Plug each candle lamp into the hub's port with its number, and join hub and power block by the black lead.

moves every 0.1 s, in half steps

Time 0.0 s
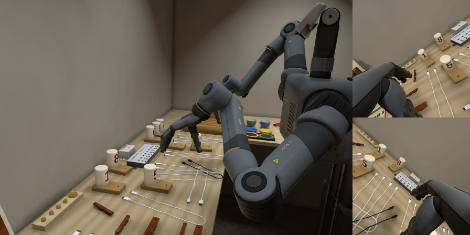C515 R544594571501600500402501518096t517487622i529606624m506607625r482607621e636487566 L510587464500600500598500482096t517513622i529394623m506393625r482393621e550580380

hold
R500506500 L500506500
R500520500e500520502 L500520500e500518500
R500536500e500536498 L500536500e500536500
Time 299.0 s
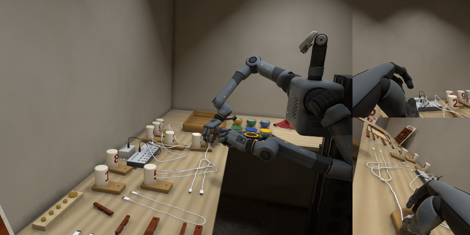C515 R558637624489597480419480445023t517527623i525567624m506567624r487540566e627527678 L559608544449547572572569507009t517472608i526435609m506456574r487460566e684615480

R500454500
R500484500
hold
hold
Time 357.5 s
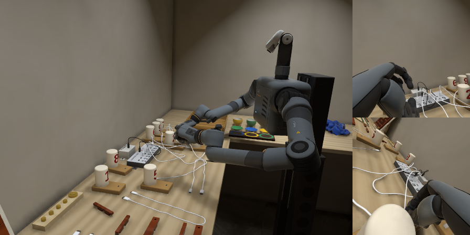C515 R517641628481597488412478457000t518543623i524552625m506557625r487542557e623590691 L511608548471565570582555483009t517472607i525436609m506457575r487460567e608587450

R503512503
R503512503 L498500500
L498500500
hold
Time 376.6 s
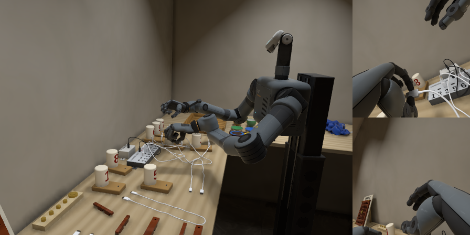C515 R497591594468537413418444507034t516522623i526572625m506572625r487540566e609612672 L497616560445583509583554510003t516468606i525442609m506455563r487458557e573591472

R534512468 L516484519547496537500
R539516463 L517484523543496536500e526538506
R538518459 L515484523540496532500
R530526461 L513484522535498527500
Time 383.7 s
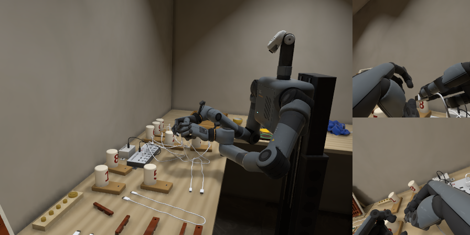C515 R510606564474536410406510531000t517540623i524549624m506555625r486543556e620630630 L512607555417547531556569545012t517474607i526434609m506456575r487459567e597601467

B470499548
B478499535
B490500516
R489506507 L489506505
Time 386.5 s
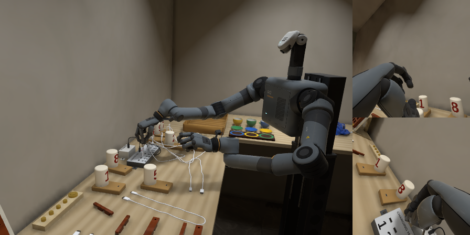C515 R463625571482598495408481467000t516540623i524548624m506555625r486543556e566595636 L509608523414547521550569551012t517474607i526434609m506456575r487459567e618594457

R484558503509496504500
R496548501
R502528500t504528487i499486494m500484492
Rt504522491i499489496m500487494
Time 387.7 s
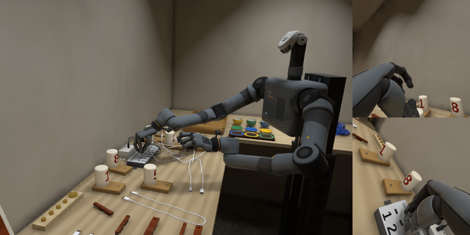C515 R462637572482598499408483465000t516539624i524548624m506554626r486543556e567597632 L510608524414547521550569551012t517474607i526434609m506456575r487459567e618594457

R502512500500500498500
R502512500
R502510500
R502512500
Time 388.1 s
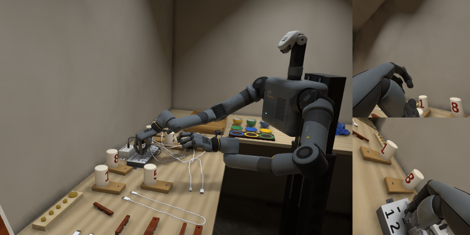C515 R462639572483598499408483465000t516539624i524548624m506554626r486543556e567597632 L510608524414547521550569551012t517474607i526434609m506456575r487459567e618594457

R500512502
R500512502
R500512502t504526489i499488495m500486493
Rt505529487i499486494m500485492
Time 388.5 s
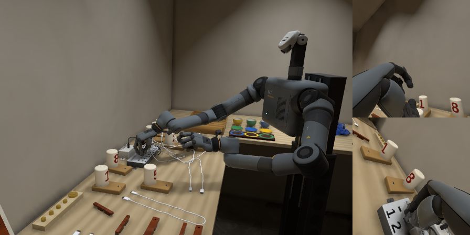C515 R462640572482598499408483465000t516539623i524548624m506554626r486543556e567598632 L510608523414546521550569551012t517474607i526434609m506456575r487459567e618594457

Rt505532485i499485493m500483491
hold
R501512504t506533483i499484492m500482490
R501518506t506534482i499483491m500481489
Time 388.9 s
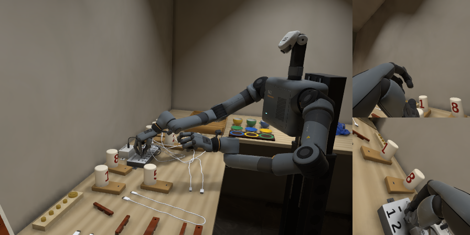C515 R462640572482598499408482465000t517540623i524549624m506554626r486543556e567598632 L510608523414546521550569551012t517474607i526434609m506456575r487459567e618594457

R502524508i499482491
R502528508
R500532508
R500532508
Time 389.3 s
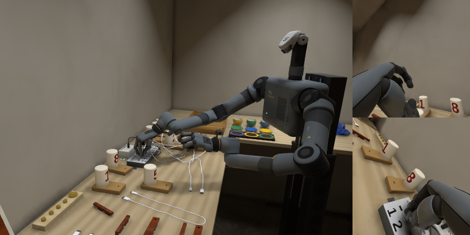C515 R463641572481598498408481465000t517541623i524549624m506555625r486543556e568598632 L510608523414546521550570551012t517474607i526434609m506456575r487459567e618594457

R500530510
hold
hold
R499536513t506537478i498478489m500478487
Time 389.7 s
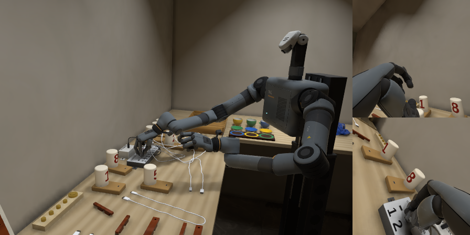C515 R463641572481598498408481465000t517541623i524549625m506555625r486543556e568598632 L510608523414546521550570551012t517474607i526434609m506456575r487459567e618594457

R499544515t508542473i498475487m500475485
R499548515t508543472i498475486m500474484
R499552515i498475486 L492504502
R497552515
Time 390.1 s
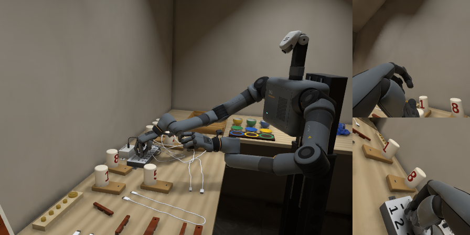C515 R463643572480598498408481465000t516543622i524549624m506556626r486543556e568599632 L511608523414546521550570551012t517474607i526434609m506456575r487459567e618594457

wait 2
R495542513
R492540512
R493520508e496494501
R497500503t506533481i498481490m500479488
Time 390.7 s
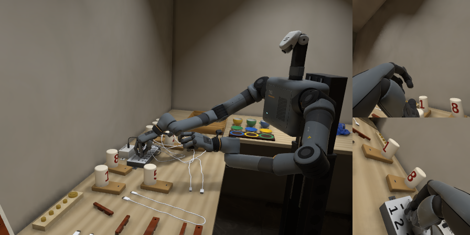C515 R463643572481598499408482465000t516543622i524548624m506556626r486543556e568598632 L510608523414546521550570551012t517474607i526434609m506456575r487459567e618594457

R496498501t502512495i499493497m500492496 L492504502
R498498500t500499500i500501500m500500499 L498500500
Rm500501500
Rt500499500i500502500m500501500
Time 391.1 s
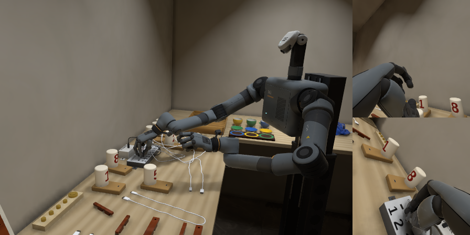C515 R463642572483598499408483465000t515540623i524550624m506559626r486543556e568598632 L510608524414546521550569551012t517474607i526434609m506456575r487459567e618594457

Rt500499499i500502500m500501499
Rt500496500i501508500m500504499r500499502
Rt501489501i502516500m500509499r500499505
Rt501487501i502518499m500508499r500498506
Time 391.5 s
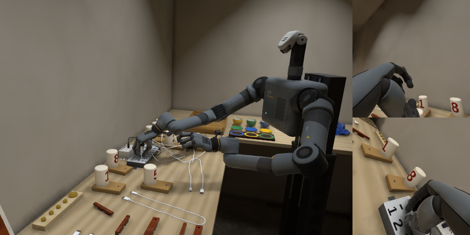C515 R462642572483598499408483465014t516532623i525561624m506565625r487541560e568598632 L509608524414547521550569551012t517474607i526434609m506456575r487459567e618594457

Rt501493500i501509500m500502499r500498506
Rt501499500i500501501r500499505
Rm500498500r500500504
hold
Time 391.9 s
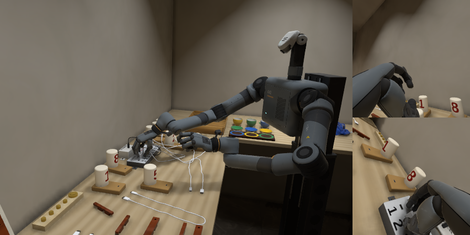C515 R462642572483598499408483465020t517529623i525565625m506565624r487540566e568598632 L510608524414547521550569551012t517474607i526434609m506456575r487459567e618594457

hold
R500498500r500500501
R500486498r500500501
R500468498t500497500i500502500m500503500r500500501
R502446500
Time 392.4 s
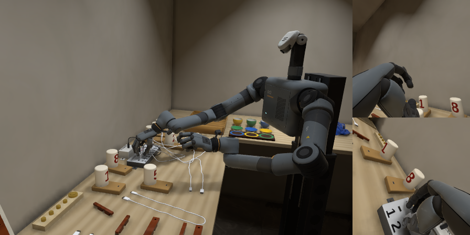C515 R462640572483598499408483465020t517529623i525565625m506565625r487540567e567597632 L509608523414547521550569551012t517474607i526434609m506456575r487459567e618594457

R502434500m500502500
R500452502
R500482500
hold
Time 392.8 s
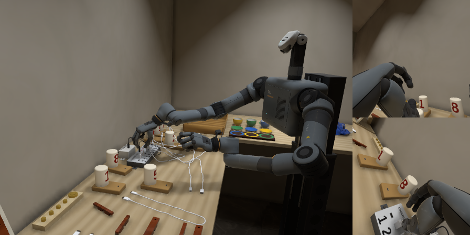C515 R463630572482598499408483465025t517526623i525567625m506568625r487540567e566595634 L510608523414546521550569551012t517474607i526434609m506456575r487459567e618594457

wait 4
R500500502
hold
hold
hold
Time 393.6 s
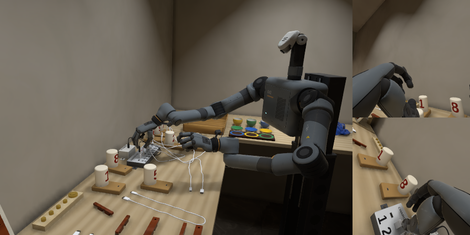C515 R463630572483598499408483465025t517526623i525567625m506568625r487540567e566595634 L509608523414547521550569551012t517474607i526434609m506456575r487459567e618594457

R500474500t500496500i500505500m500504500 L514514489496504491500t500501501i500499500
R502448500498500500500 L527528475491508479500
R516434500488498501500t500496500m500504500 L532534470488510472500i500499500
R531436501476496501500 L532532468484510467500t500501500
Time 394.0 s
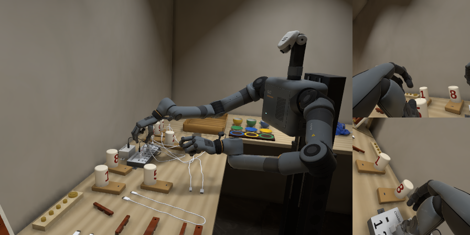C515 R464621572482598495408482466032t517522623i526572625m506571625r487540567e566593637 L514614519422558522561565545013t517474608i526433609m506456575r487459567e623589452

R544446505466494503500e529518555 L530532471483512461500e519438465
R550452505458492505500 L529534473480514455500
R557458506452490505500 L528534471480514455500
R561462505448490503500 L528534471479514453500
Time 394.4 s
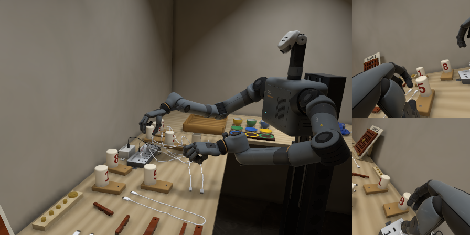C515 R474610572480592466411469468034t517521623i526572625m506572625r487540567e574599649 L521622513446582519583548530014t517475608i526433609m506456575r487459567e627576446

R562464503446490506500 L528534471479514453500
R560466503444490506500 L528536471479514453500
R560468503444490504500 L526538472482514457500
R560468501446490504500 L524540472483512461500
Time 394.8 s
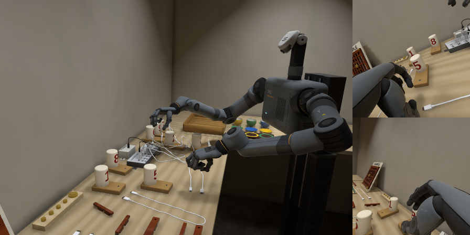C515 R487601572480569431414453478034t517521623i526572625m506572625r487540567e589609656 L528630506478597510597521515014t517475608i526433609m506456575r487459567e625565444

R560466501450490505500 L525542474484510467500e484470502
R557468500456492506500 L521544477488510472500e484484503
R553470498466494503500 L515548484492506481500e487506505
R545474498474494502500 L509548494496502491500e485518507
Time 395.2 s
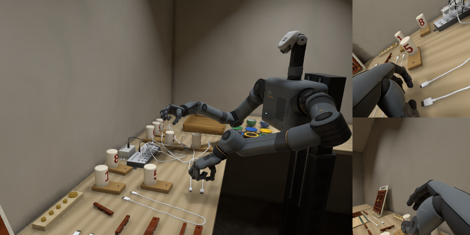C515 R499593571482543411417445491034t517521623i526572625m506572625r487540567e601614660 L533640501498600502600501508014t517475608i526433609m506456575r487459567e622562445

R526484498486496501500 L503532497497500497500
hold
R502498500
hold
R500500500
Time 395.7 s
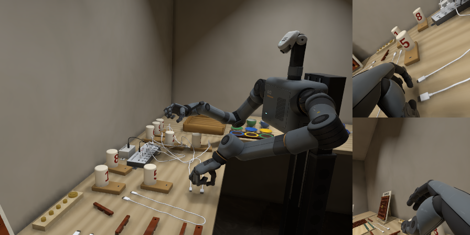C515 R503590571483537409417444493034t517521623i526572625m506572625r487540567e603614661 L534644501500600500600500508014t517475608i526433609m506456575r487459567e621563445

hold
hold
R498500498
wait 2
R502500500 L500500500
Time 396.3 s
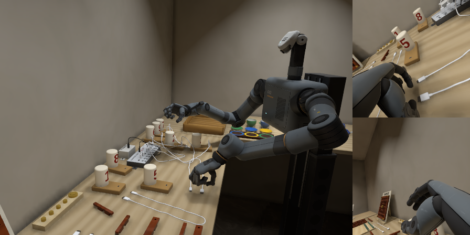C515 R503590571483537409417444493034t517521623i526572625m506572625r487540567e603614661 L534644501500600500600500508014t517475608i526433609m506456575r487459567e621563445

hold
L498508502
L497524507
L498536509
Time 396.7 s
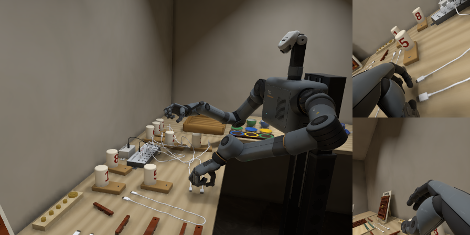C515 R503590571483537409417444493034t517521623i526572625m506572625r487540567e603614661 L533646502500600500600500508014t517475608i526433609m506456575r487459567e620565446

L499538506
L499532506
L501526504500498500500
L500516502
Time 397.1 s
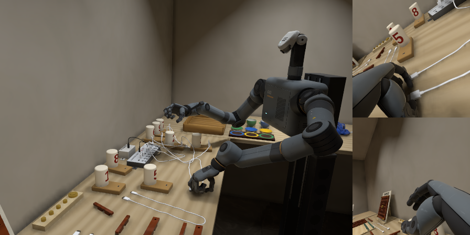C515 R503590571483537409417444493034t517521623i526572625m506572625r487540567e603614661 L533654503500600500600500508014t517475608i526433609m506456575r487459567e619570447

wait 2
Li500499500
hold
L500502500
hold
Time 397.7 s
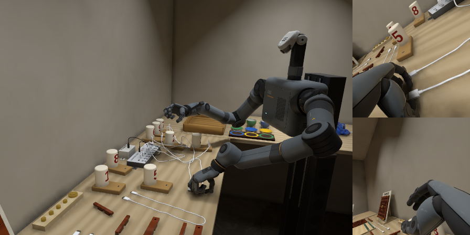C515 R503590571483537409417444493034t517521623i526572625m506572625r487540567e603614661 L533654503500600500600500509014t517475608i526432609m506456575r487459567e619571447

L500504500
hold
Lt500495500i499505500
hold
L502504500
L502506500i499504500
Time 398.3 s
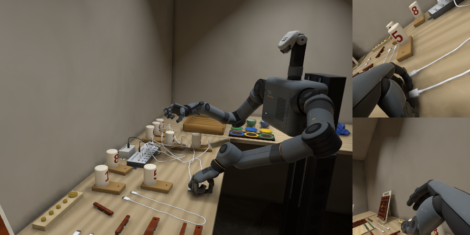C515 R503590571483537409417444493034t517521623i526572625m506572625r487540567e603614661 L533655503500600500600500509008t517471607i525437608m506456575r487459567e619571447

Li499504500
Lt500498500i499504500
L500504500t500498501i499504501
Lt500501500i500500501
L502506500t501497499i500503498m500500499r500500499
